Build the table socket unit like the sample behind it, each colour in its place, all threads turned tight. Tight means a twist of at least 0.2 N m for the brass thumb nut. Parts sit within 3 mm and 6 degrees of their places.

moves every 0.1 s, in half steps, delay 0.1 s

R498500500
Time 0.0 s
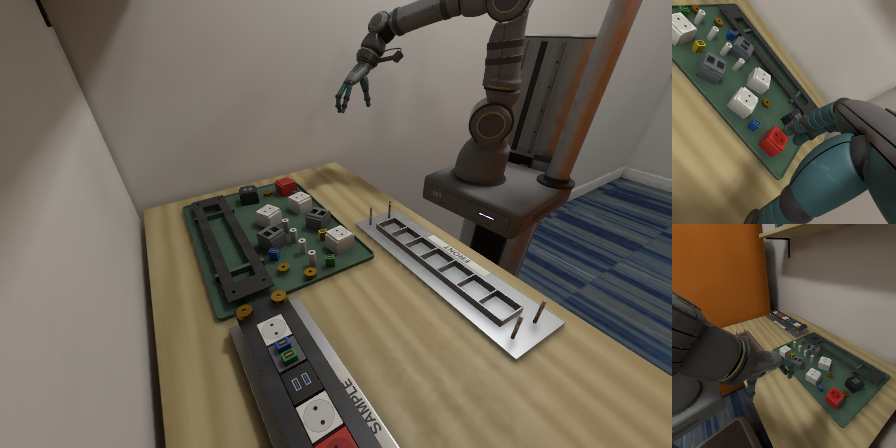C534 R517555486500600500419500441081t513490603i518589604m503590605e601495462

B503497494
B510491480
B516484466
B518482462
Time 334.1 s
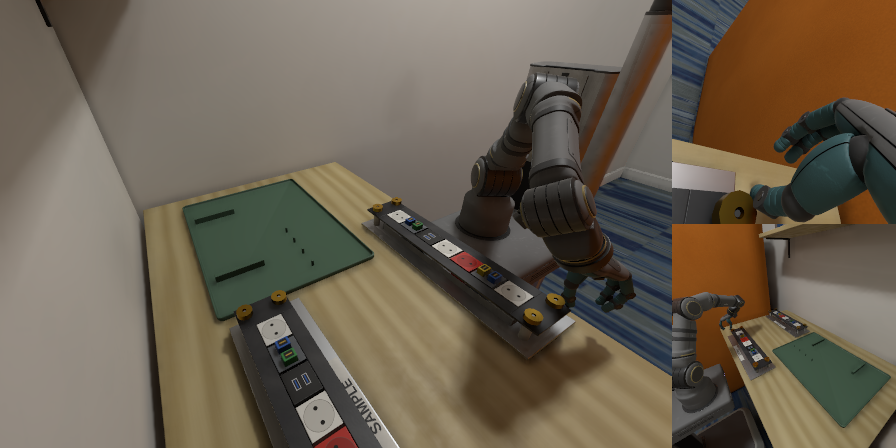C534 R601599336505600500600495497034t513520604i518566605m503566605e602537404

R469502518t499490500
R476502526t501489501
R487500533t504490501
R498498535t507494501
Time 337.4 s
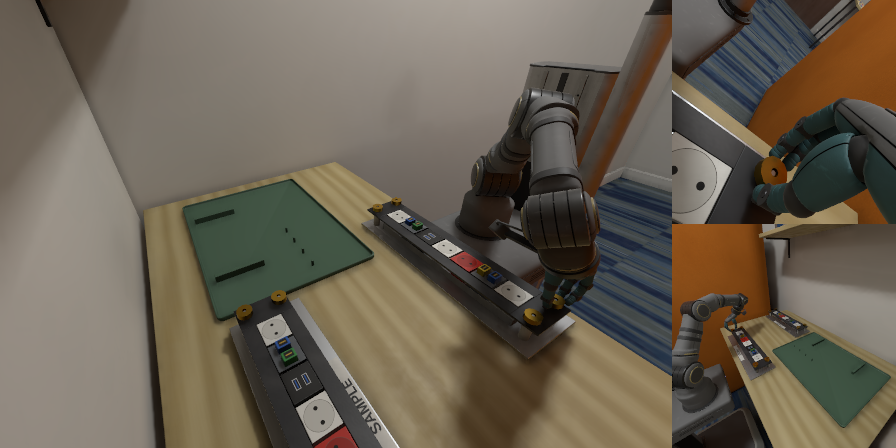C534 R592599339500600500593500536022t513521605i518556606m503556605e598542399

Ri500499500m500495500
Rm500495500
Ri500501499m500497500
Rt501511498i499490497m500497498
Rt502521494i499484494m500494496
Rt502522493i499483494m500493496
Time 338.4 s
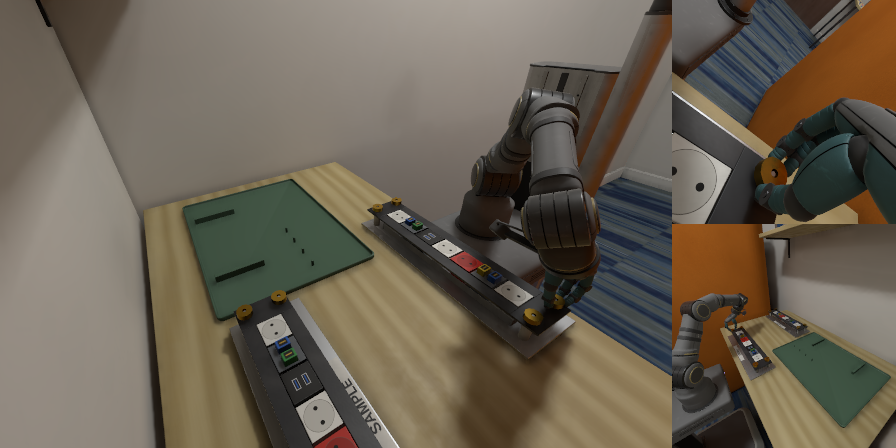C534 R592599339500600500593500536017t512522604i517553605m503551605e598542399

R498500500500582500500i499482494m500492497
R498500502500614500500t504525491i498481493
R496500503500630500500t505526490m500491496
R496500503500634500500t506528489i498481492
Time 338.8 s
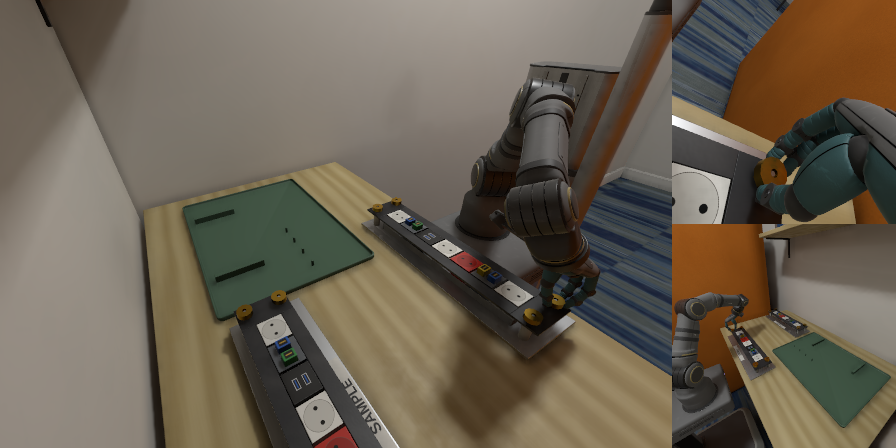C534 R592599339500600500600500503017t511523604i519552606m503551605e600538404

R496500503500636500500t507529488i497480491m501490496
R496500503500638500500
R496500503498630498500
R496498503498596498500t510530488m500489495
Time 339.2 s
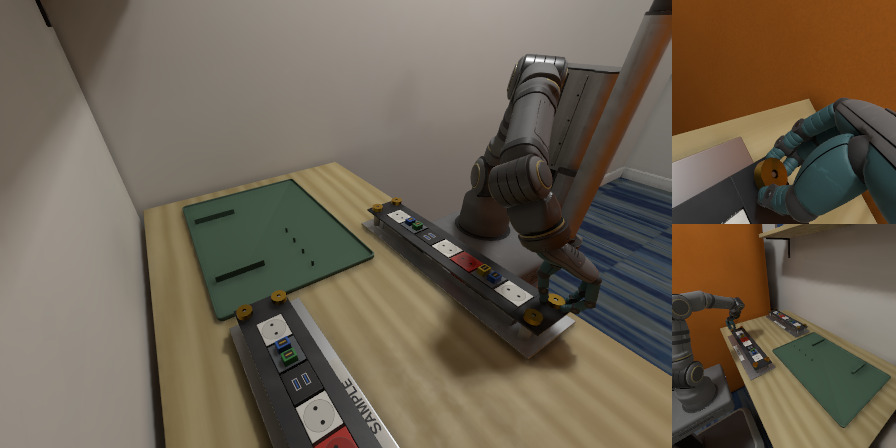C534 R592599339499600501576501435016t509523604i519552605m504551605e603529420

hold
hold
Rt514529488
hold
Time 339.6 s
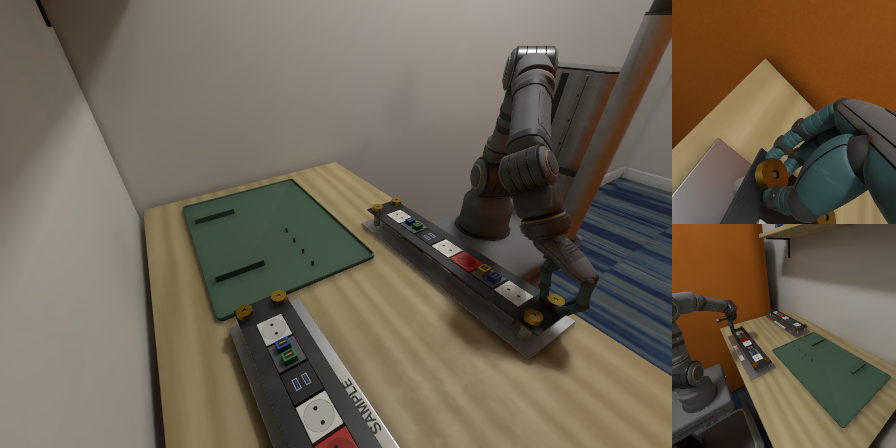C534 R592599339501600500544500410015t505524603i519551605m502552605e605527430

R498500502500502502500t516529488i497479491
hold
Rt517529487i497479490
hold
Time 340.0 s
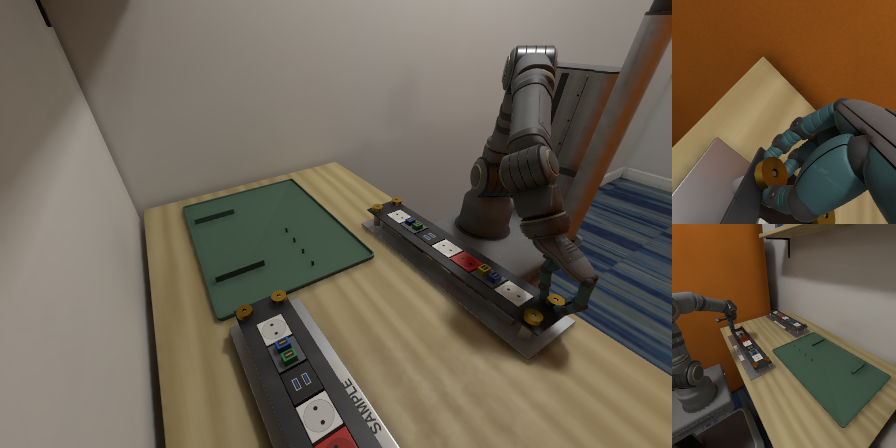C534 R592599339500600500543500410014t507525603i522551606m502551605e605527431

Rt517533483i496475487m502489494
Rt516537479i500471485m502487493
R505500505502504500500t514537479m501490495
R509498505502522500500i500469484m500494497
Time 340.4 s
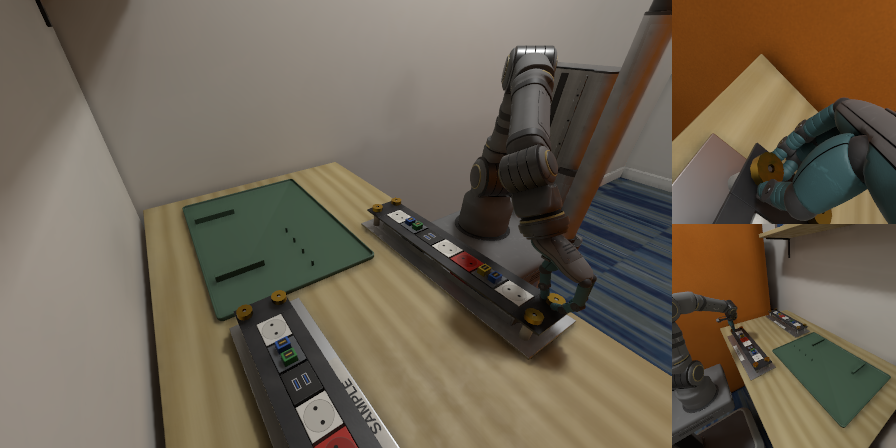C534 R591599339500600500542500409012t513525603i517554606m504546603e605527431

R509498505502544500500t510535480i500468483m500499500
R507498503500562500500i500468482m500503502
R507498503500568500500t510533481i499469483m500498499
R511498502498552500500t505532481i499472485m500493497
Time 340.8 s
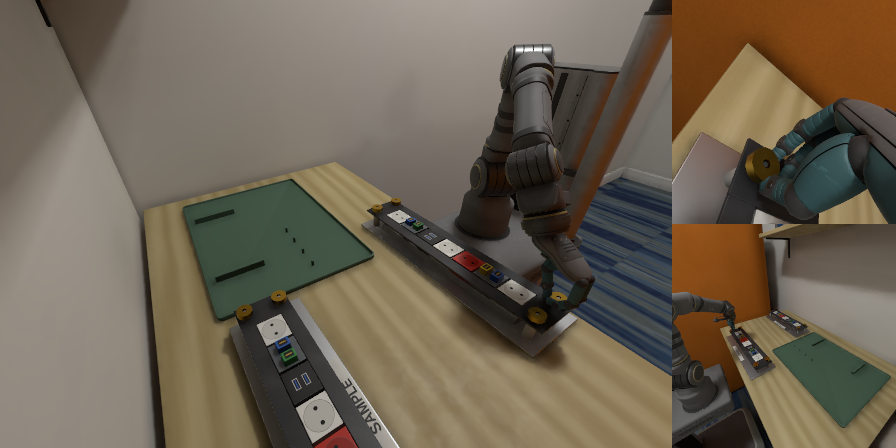C534 R591599339500600501524501403001t513532602i517549604m504541601e605526434

R506496501498530500500t502521487i499476487
R504498499t497488507i500506502m500507506
Rt499492507m500505507
Rt499494505i500506501m500504505
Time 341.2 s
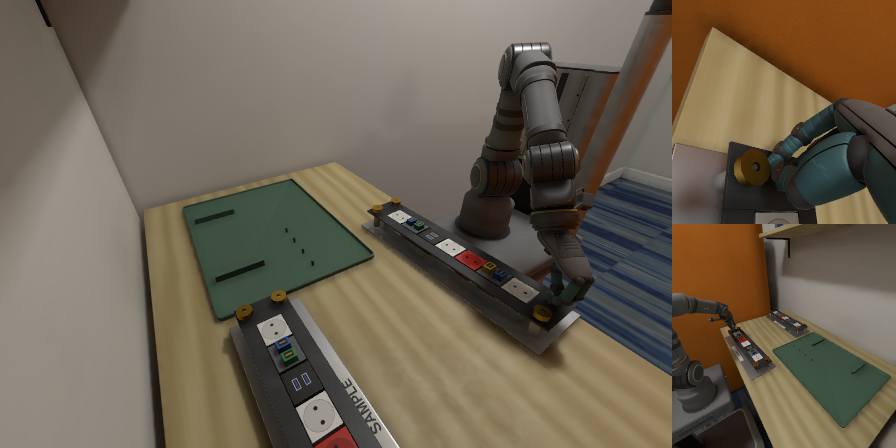C534 R592599340500600500502500400000t513541599i518545604m503537600e606526438

Rt500498503
Rt501500500i500497499m500499499
R500498500t501496501i500499500m500504500
R500494500t500495501i500497500
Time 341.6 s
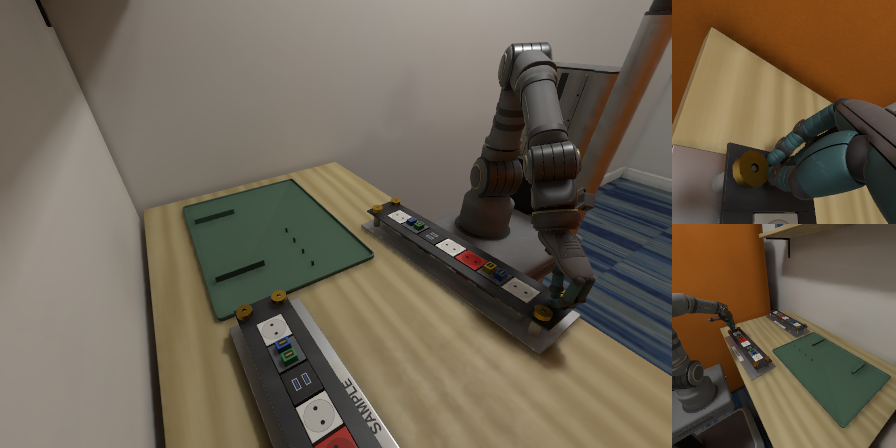C534 R592599340500600500502500400000t513538604i517550605m503541605e606526438

R500486500t500487501i500504500m500511500
R498480502t500492501i500500501m500505500
R498474502t501488500i500505500m500508500
R498474502t501483500i500509500m500511500
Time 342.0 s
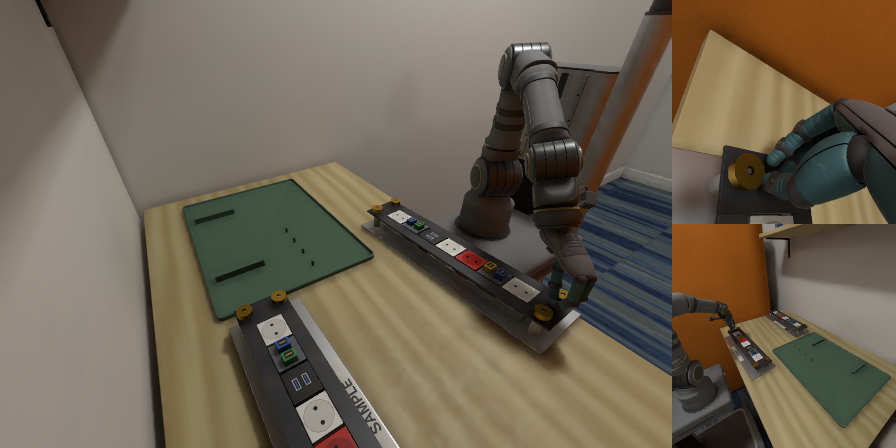C534 R592597339500600500502500400008t512530604i517551606m503550605e606526438

R498480500t501482500i500515500m500515500
R498488500t500488500i500513500m500513500
hold
Rt500499500
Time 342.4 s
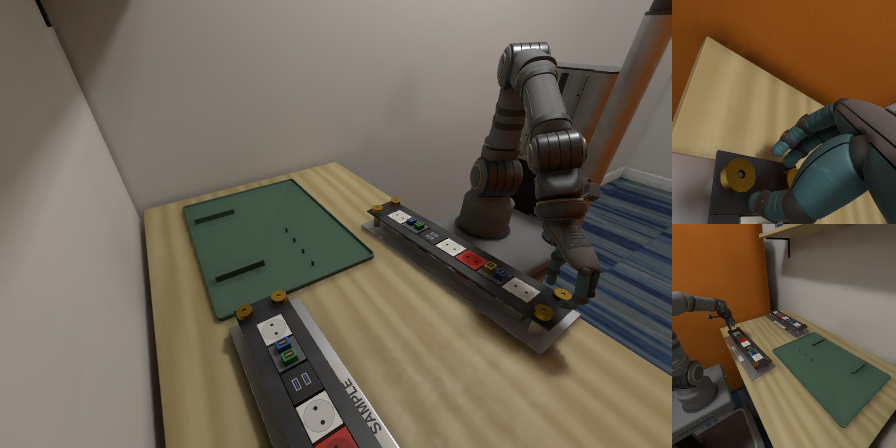C534 R592595340500600500502500400038t513513604i517564605m503564605e606526439

hold
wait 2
R503498504500488500500
R507498507500474500500
R512498510500464498500
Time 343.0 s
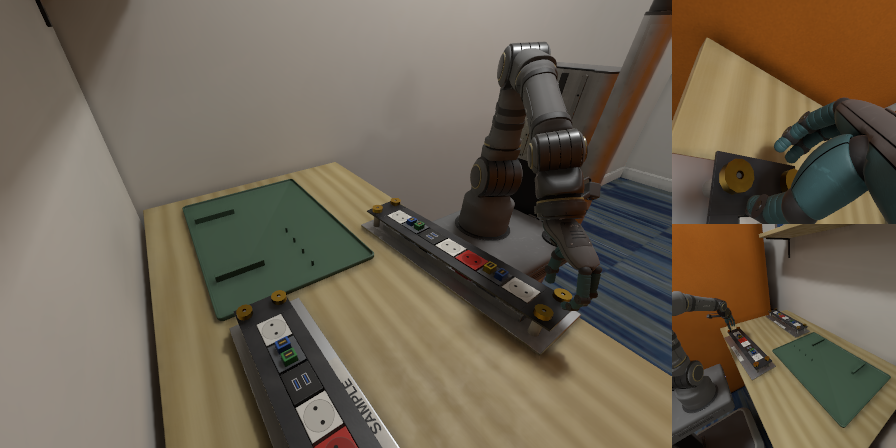C534 R592594340500600500503500400042t513512604i517567605m503567605e606526439

R516500511500460498500
R516500511500460498500
R516498511498462500500
R510498509498472500500
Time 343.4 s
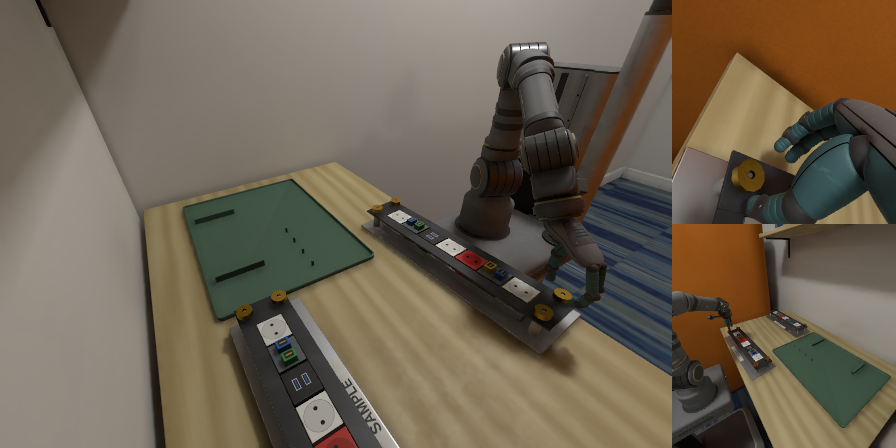C534 R595594341500600500523500403042t513512604i517567605m503567605e605526439

hold
hold
hold
hold
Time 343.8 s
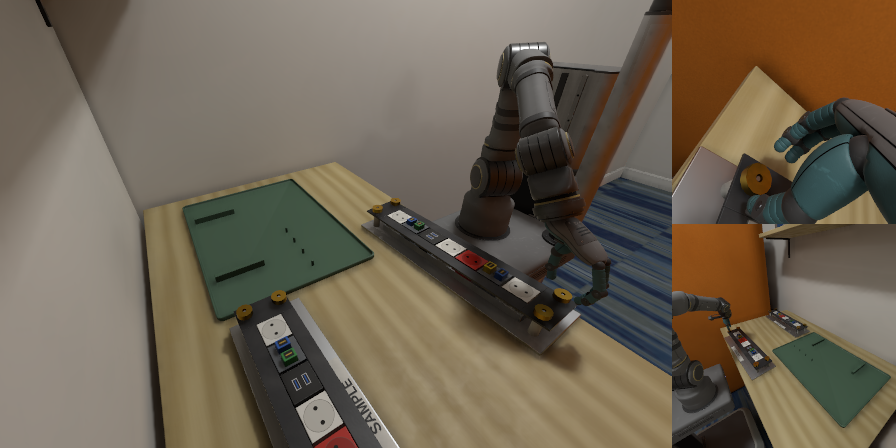C534 R596594342500600499535499406042t513512604i517567605m503567605e605526438

hold
R498504500502500500500
R498510500
R498520500
R498528500
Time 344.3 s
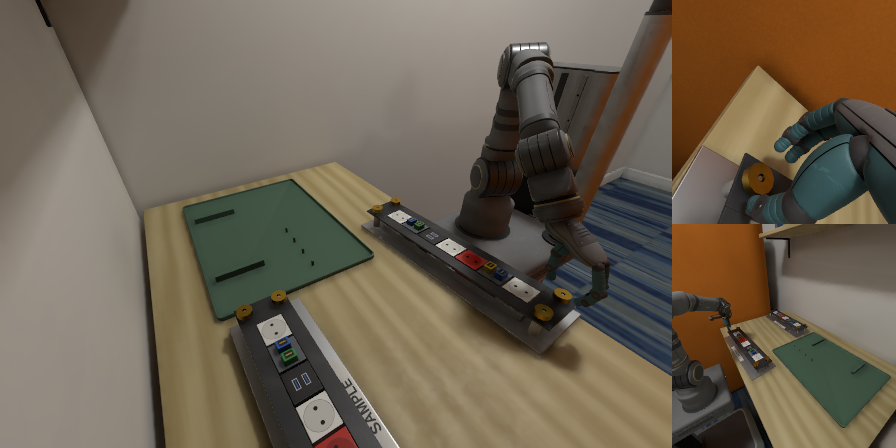C534 R596595342500600500535500406042t513512604i517567605m503567605e605526438

R498526502
R498520500
R498510500
hold
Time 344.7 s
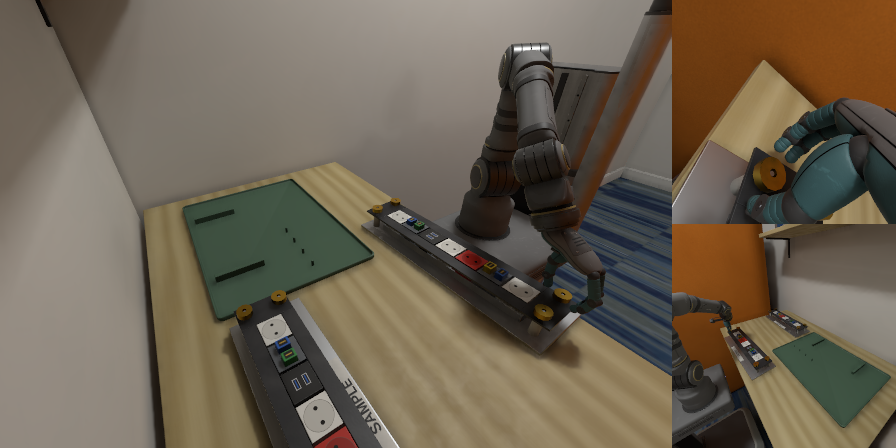C534 R596599342500600500535500406042t513512604i517567605m503567605e605526436

hold
hold
R500498500500512498500t500504500i500497500m500497500
R500498500500524498500i500498500m501499500
R500498502500534500500t501516498i500491499m501495499
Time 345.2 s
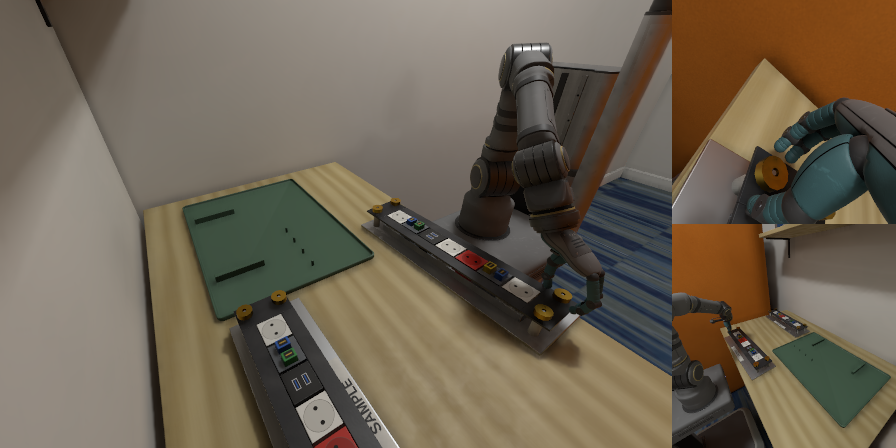C534 R596599342500600500534500406041t513513604i517566605m503566605e605526436

R500498502500536500500t500502500i500497500m500497500
R498498500500528500500t501511498i500492499m500495499
Rt499495501i500502501m500499501
hold
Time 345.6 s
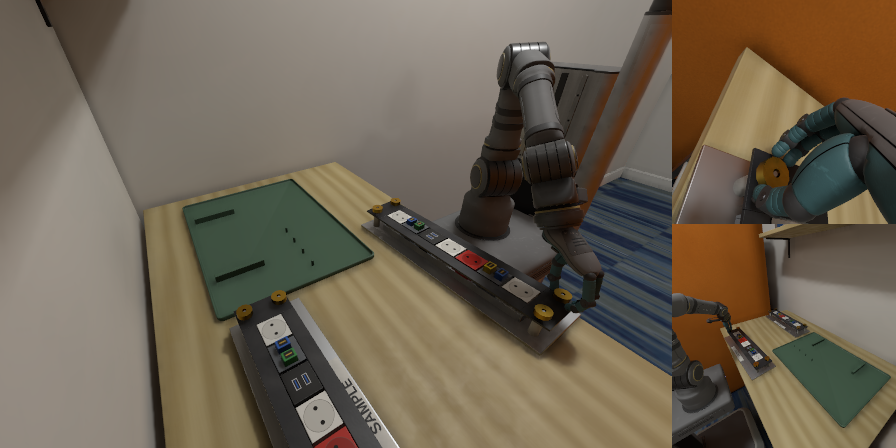C534 R597599342500600500517500401027t513521604i517560605m503562605e606526439

Rt499496501i500499501m500499501
Rt500499500i500494500m500495500
R498500502i500493500
Ri500493500m500495500
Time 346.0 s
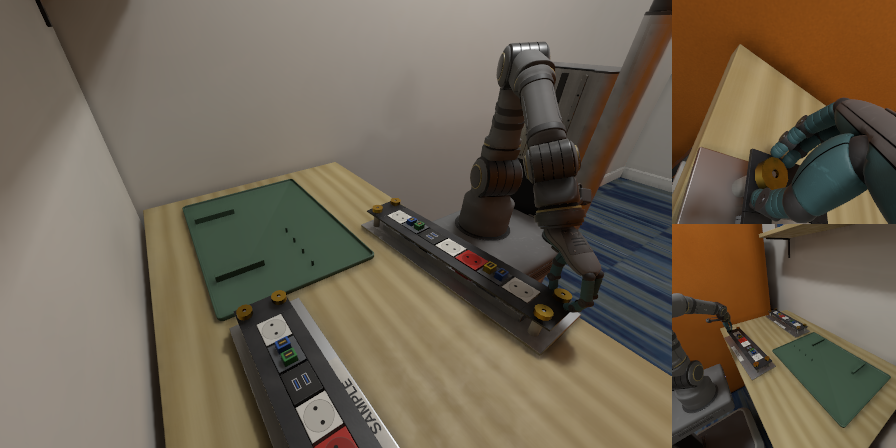C534 R596599342501600500514500401029t512517605i517558606m504560605e606526440

Ri500494500m500495500
Ri500498499m500495500
Ri500499499m500495500
Rt500501500i500496499m500499500
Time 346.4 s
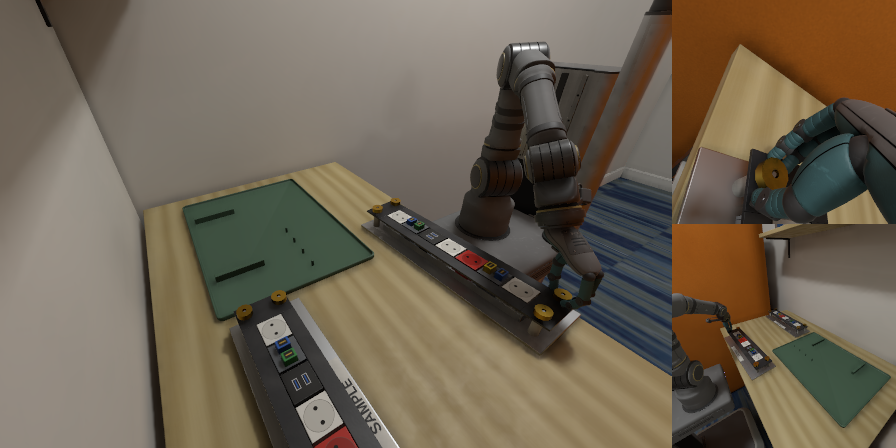C534 R596599342500600500514500401024t513518604i518555606m504554606e606526440

Rt501510498i500490497m500497498
Rt502522494i499482494m500493496
Rt503532487i499475489m500489494
Rt504532486i498474488m500489495
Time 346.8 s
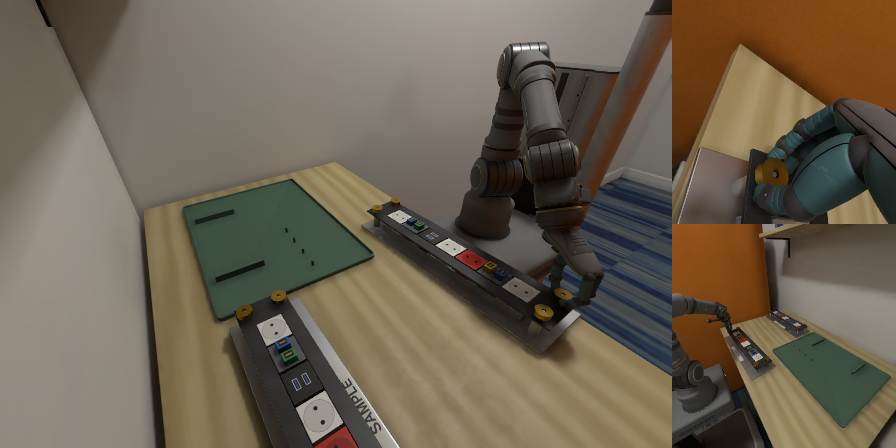C534 R596599342500600500514500401017t512523604i517553606m503552604e606526440

Rt505532485i499473487m501488495
hold
R498500502500504500500
R498500502502520500500
R498500502500538500500
R498500502500552500500
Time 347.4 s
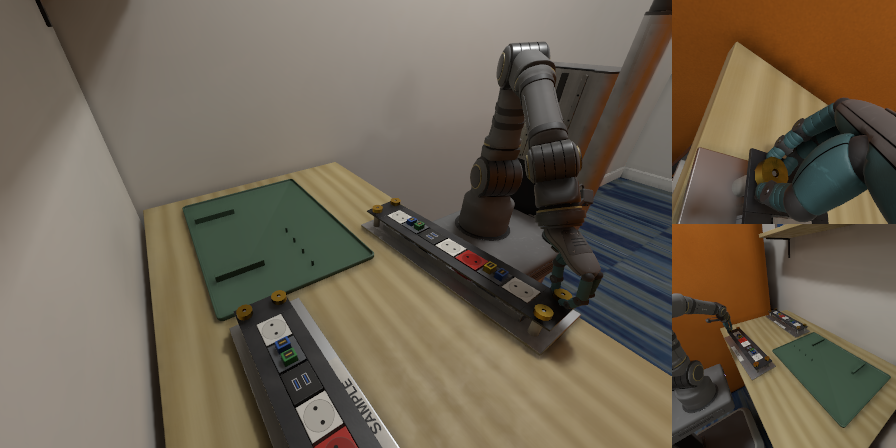C534 R596599342500600501509500400016t512523604i519552606m504552605e606526440

R498498502500560500500
R498498502500564500500
R496498503500562500500
R496498503500546500500t512532485i497475488
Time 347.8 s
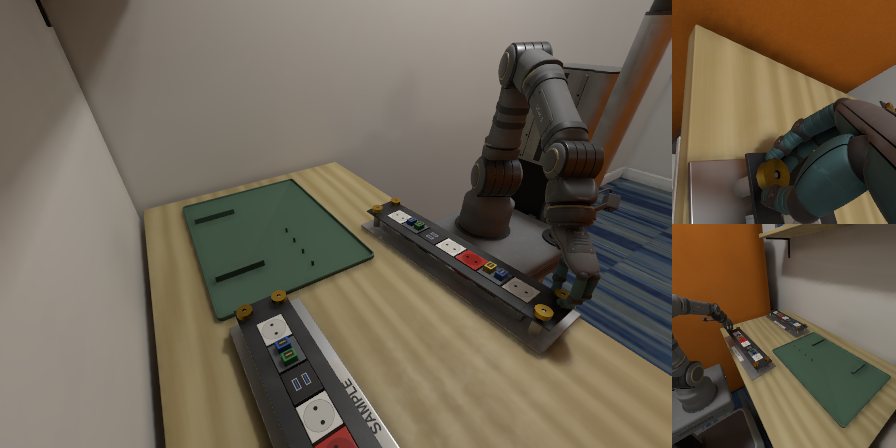C534 R597599342501600501478501403016t506524603i519551605m504553605e607526441

hold
Rt516532485m500485493
hold
R495498505500504500500t518532485
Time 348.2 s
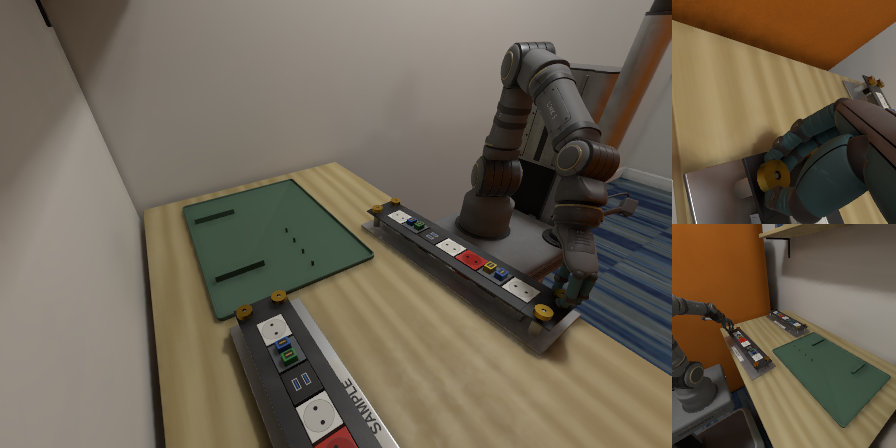C534 R597599342501600500464500407015t504524603i520550605m505553605e609526441

hold
Rt519533484
hold
R497500505502504500500t519536481i497473485m499484492
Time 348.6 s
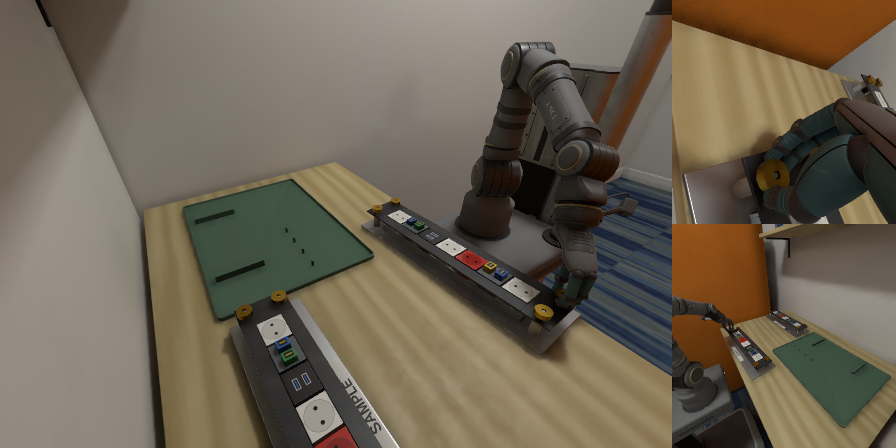C534 R597599342501600500463500407016t506523603i520550605m505553605e609526441

R497500505502518500500t519538479i496472484m499483492
R493500505502530500500t508536480i497472484
R495496507500528500500t494517490i498480489m501489496
R497496505t492510496
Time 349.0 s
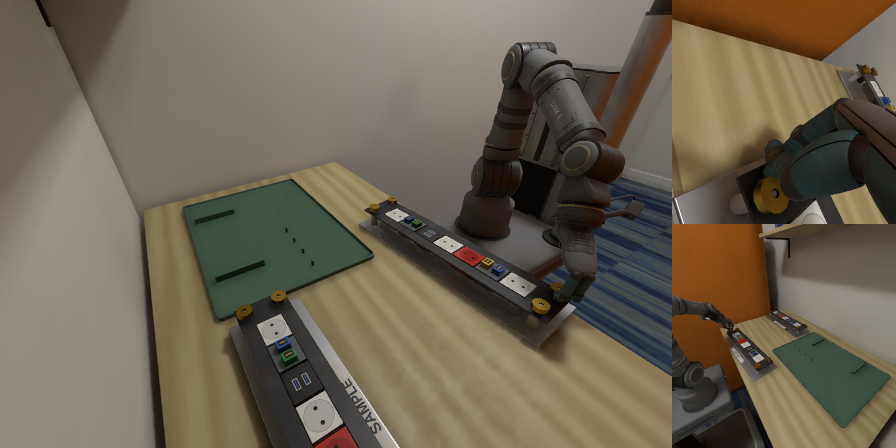C534 R597600342501600501455501411000t527550592i517536599m504541600e609526441

hold
R499498504500504500500t493512493i498482490m499493497
Rt493514491
Ri498482489m499493497
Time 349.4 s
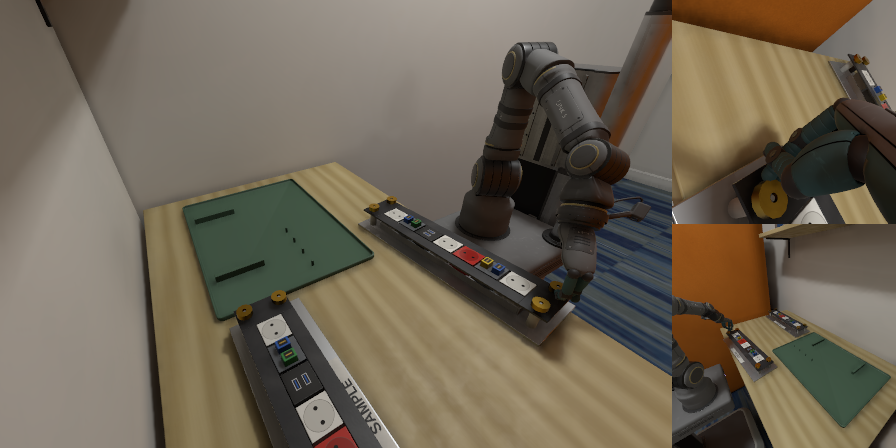C534 R597599342501600500450501413000t526548595i517534602m504538601e609526440

Rt493514492
R498498502t492508497i498487490m500496498
Rt491502502i498491494m500498500
Rt491496504i498496496m500501501
Rt490491507i498502499m501503503
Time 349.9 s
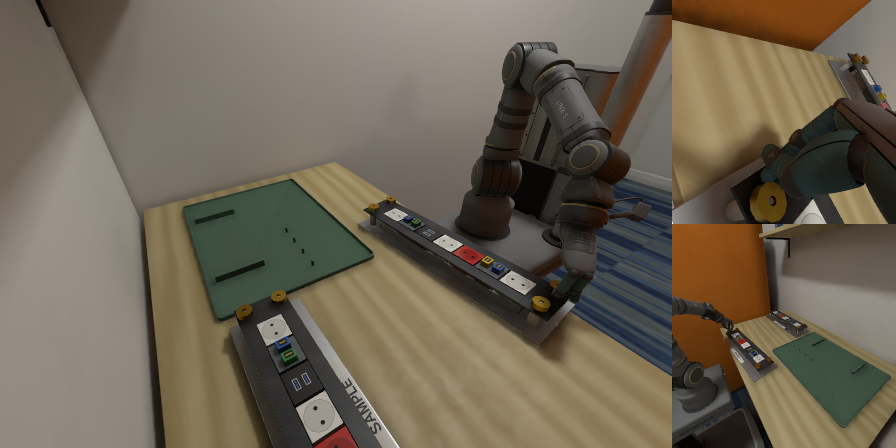C534 R597599342501600500450501413000t526546598i517534601m503537601e609526440

Rt489488506i498506501m500504503
Rt491490505i497505501
R498496500t491486504i498507502m500506501
R498494500t492489504i498510503
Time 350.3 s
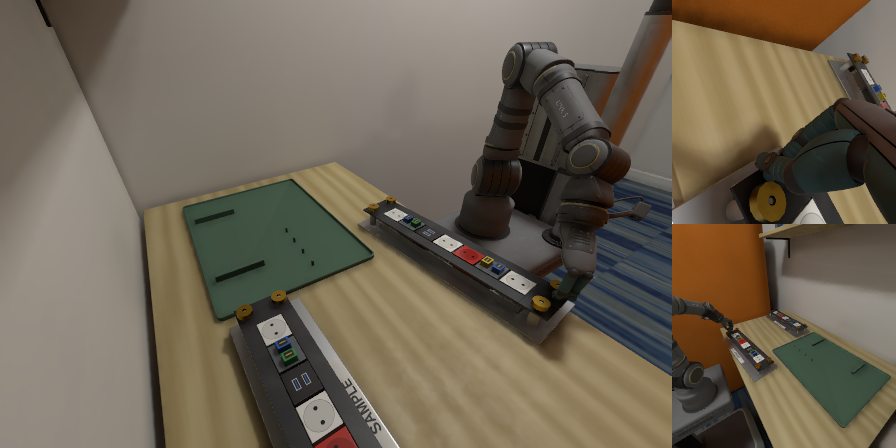C534 R597599342501600500450501413000t524541602i516536600m504540605e609526440

R498488500t494484504i498516504m500510501
R498482500t495489504i498514503m500505501
R498476500t495490501i500512501m500508500
R498472502t493484499i499512500m500510499
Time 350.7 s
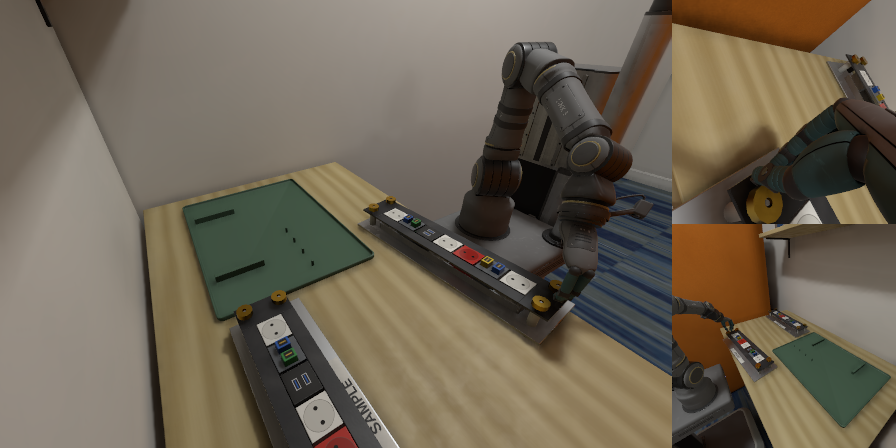C534 R597598342501600500450501413006t521531606i514548603m504550606e609526440

R498478502t491478497i499516500m500514499
Rt493480498i499515501m500512500
R498494500t498491499i500510500
Rt501499501i500505500
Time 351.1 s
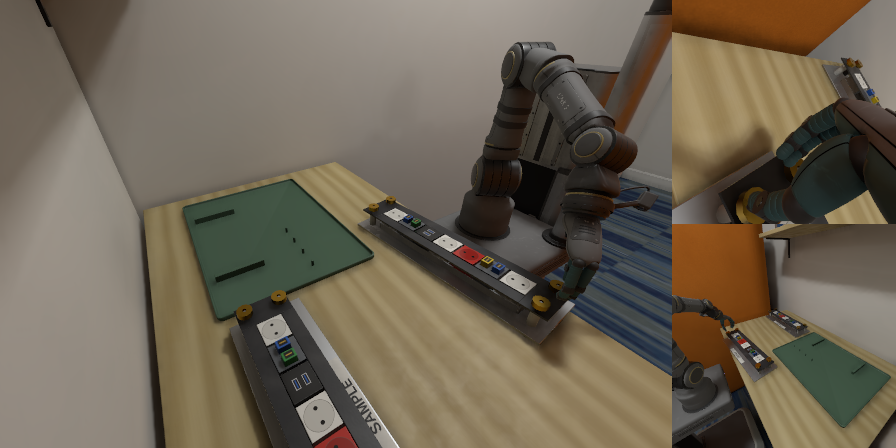C534 R597595342501600500450501413043t512510604i513565604m503566605e609526442

hold
Rt501502500
Rt500502500
hold
R498496500t500498500i500504500m500502500
R498476502500494500500t500492500i500509500m500508500
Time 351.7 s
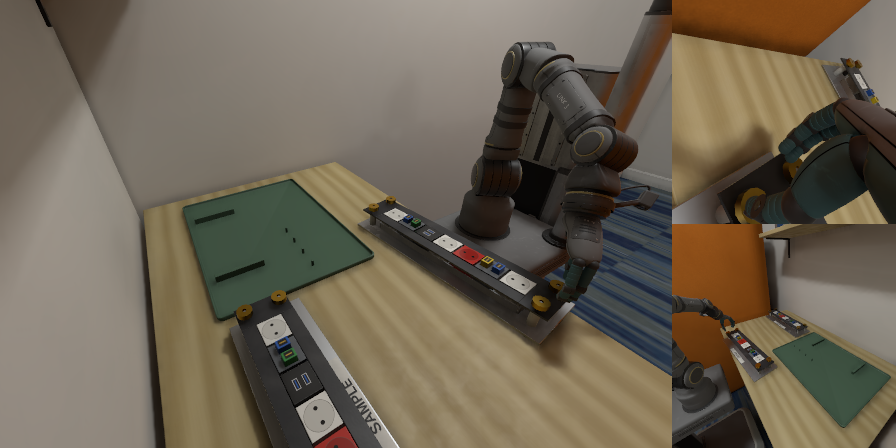C534 R597594342501600500450501413043t513512605i514567604m503567605e609526442

R499448504500488500500t500486500i500514500m500513500
R500422514498476500500t500483500i500517500m500516500
R500406526500466500500t500485498i500515499m501515499
R504406548500458500500i502509499
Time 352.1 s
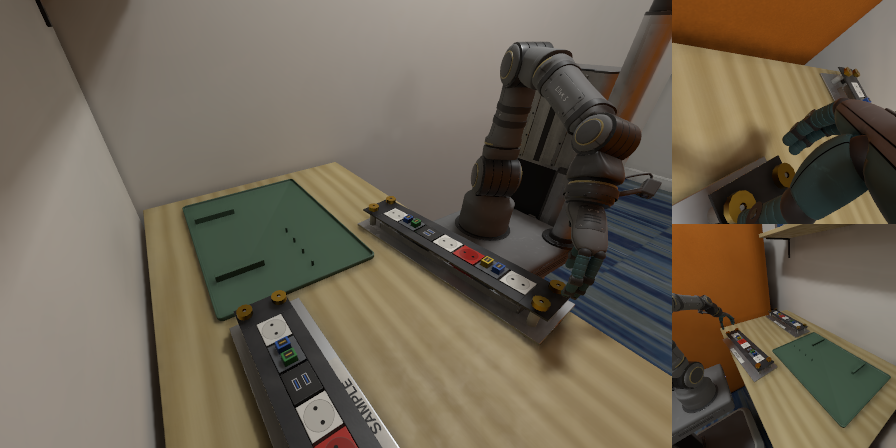C534 R597588343501600500455501411070t513499605i514582604m503580606e610526444

R505414566500454500500
R507428576498456500500i502500500
R507442576500460500500
R504462556500472500500
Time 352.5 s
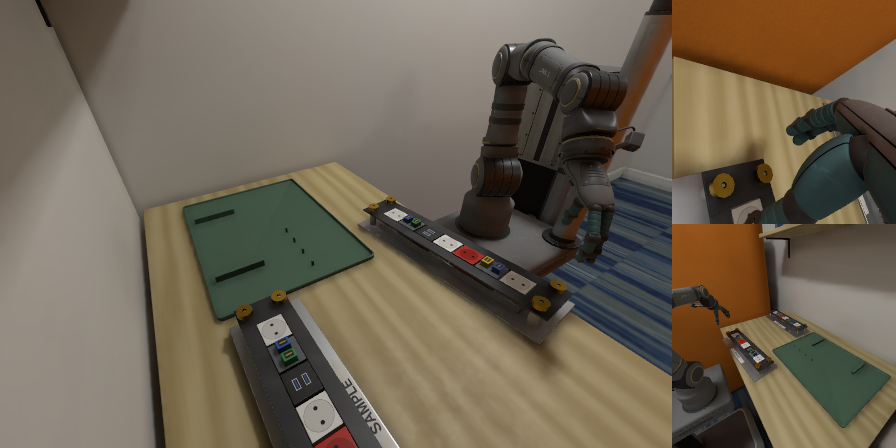C534 R598574351500600500476500403081t513490603i516590603m504590605e609528455

R501480532i501500500
hold
Ri501500501
hold
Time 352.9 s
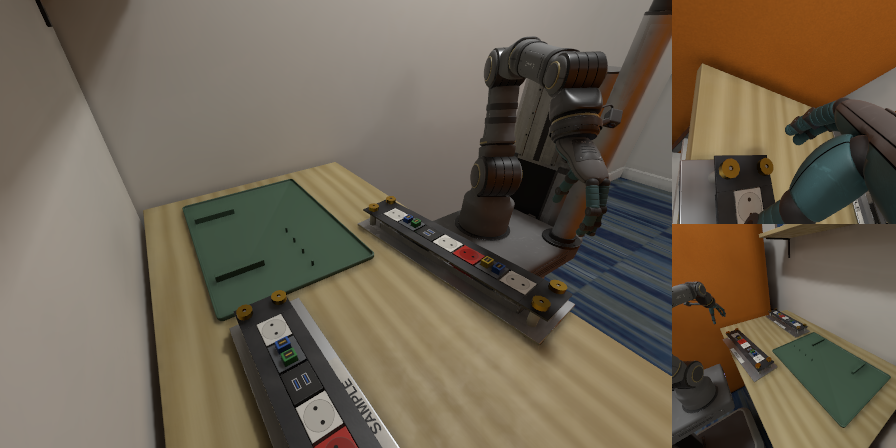C534 R599570358500600500488500401081t513490603i517590603m504590605e608530462

hold
hold
hold
hold
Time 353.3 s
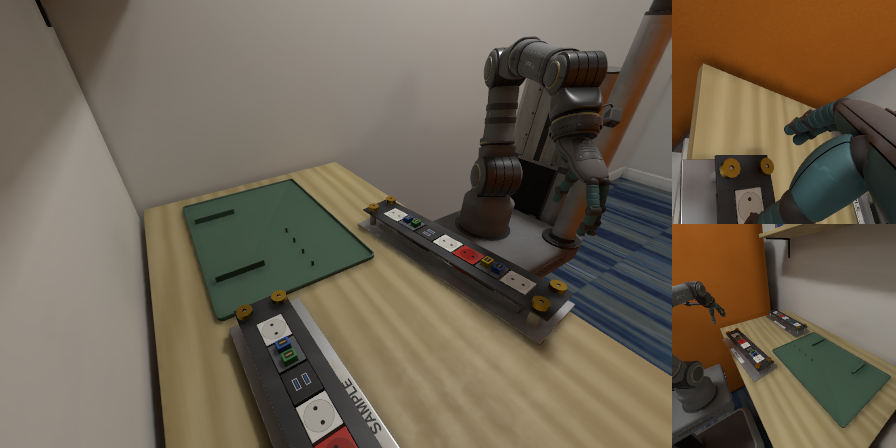C534 R599570358500600500488500401081t513490603i517590604m504590605e608530462

hold
hold
hold
hold
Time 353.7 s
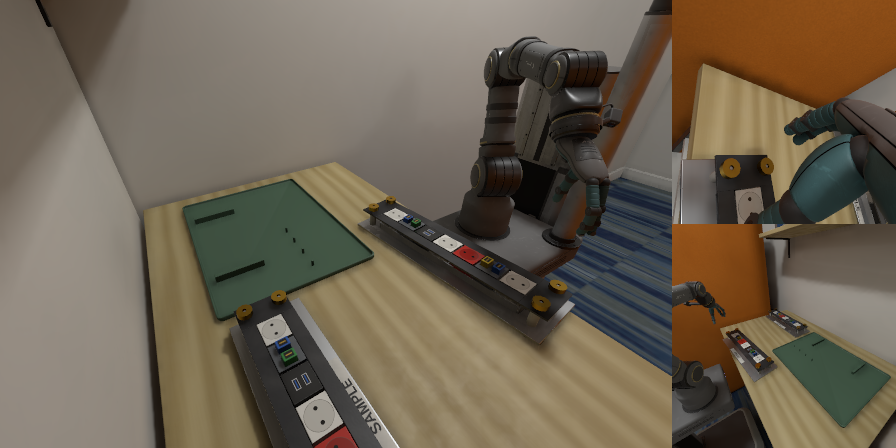C534 R599570358500600500488500401081t513490603i517590604m504590605e608530462

hold
hold
hold
hold
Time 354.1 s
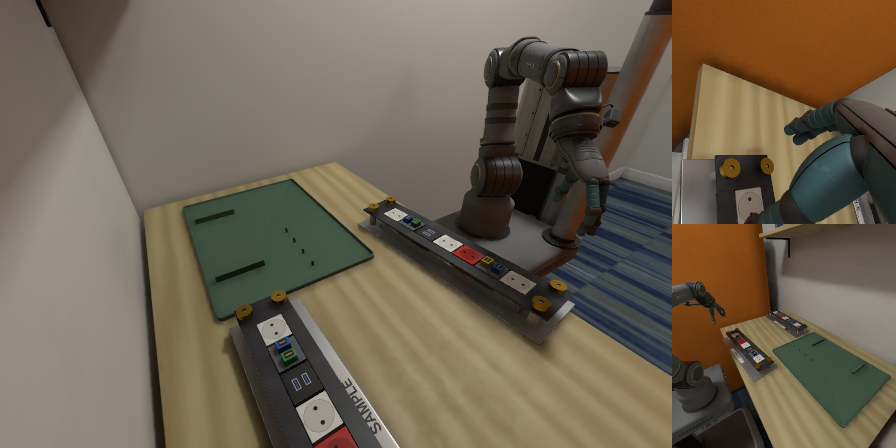C534 R599570358500600500488500401081t513490603i517590604m504590605e608530462

done
